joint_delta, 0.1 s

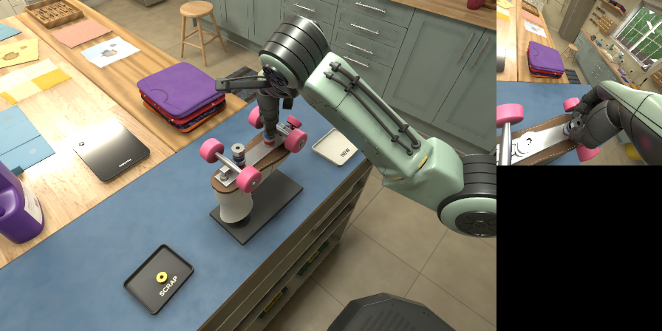R joints -25 19 107 -36 -107 52, 605 130 268, 1 0 -100, 72 -69 0, 17, tips 19 37 149, 31 72 150, 8 72 150, -13 51 68. Torso joints 841. Camera 269 484 704, 49 -42 -76, -68 -74 -3

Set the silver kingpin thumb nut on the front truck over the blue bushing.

R491526461465452581499t500499500i500501500m500501500r500500500
